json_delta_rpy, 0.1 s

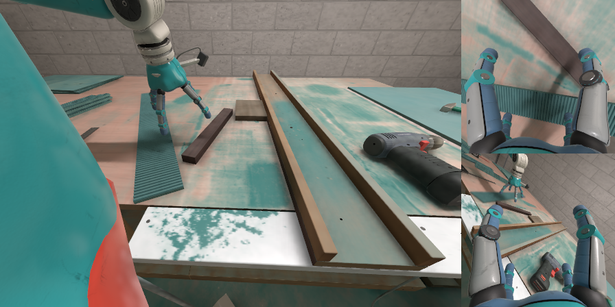R 399 -111 215, 16 98 -10, 98 -17 -14, 126, tips 0 -73 123, 72 0 123, 0 72 123, -72 0 123. L 305 444 81, 22 14 -97, 49 -87 -1, 126, tips 0 78 120, 78 0 120, 0 -78 120, -78 0 120. Camera 135 64 244, 54 58 -61, 74 -68 0

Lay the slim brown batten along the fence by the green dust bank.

{"left": {"position": {"x": 9.8, "y": -12.6, "z": 5.4}, "rotation": {"roll": 1.3, "pitch": -1.7, "yaw": 0.5}}}
